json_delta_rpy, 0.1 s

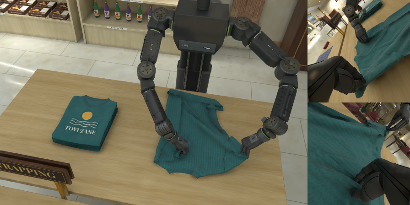R 552 1 823, 0 0 -100, 5 100 0, 11, tips 13 25 105, 18 48 106, 3 49 106, -11 48 102, -23 55 92. L 561 303 932, 0 0 -100, -35 93 0, 0, tips 11 -38 104, 18 -40 105, 3 -41 107, -11 -38 102, -24 -40 92. Base. Camera 1432 15 2055, -69 -13 -71, -20 98 1

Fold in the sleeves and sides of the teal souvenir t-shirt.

{"right": {"position": {"x": 0.4, "y": 0.0, "z": 0.4}, "grip": 0.02, "thumb": {"thumb_x": 0.0, "thumb_y": 1.4, "thumb_z": 0.0}, "index": {"index_x": 0.0, "index_y": -2.2, "index_z": -0.4}, "middle": {"middle_x": 0.0, "middle_y": -2.0, "middle_z": 0.0}, "ring": {"ring_x": 0.0, "ring_y": -1.2, "ring_z": -0.2}, "little": {"little_x": -0.1, "little_y": -2.0, "little_z": 0.0}}}
